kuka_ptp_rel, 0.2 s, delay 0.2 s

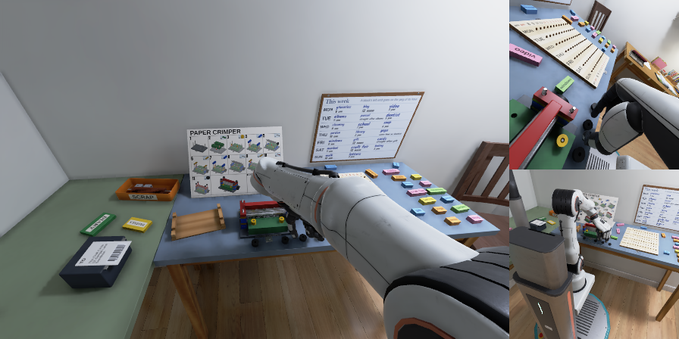R joints -10 -9 123 -64 91 86, 449 -67 36, -1 1 -100, -1 -100 -1, 20, tips 21 37 176, 22 95 178, 9 62 106, -14 57 94, -31 55 85. Torso joints 290. Base. Camera 29 147 577, 84 -9 -54, -11 -99 0

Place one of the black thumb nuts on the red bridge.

GRIP(19.8)
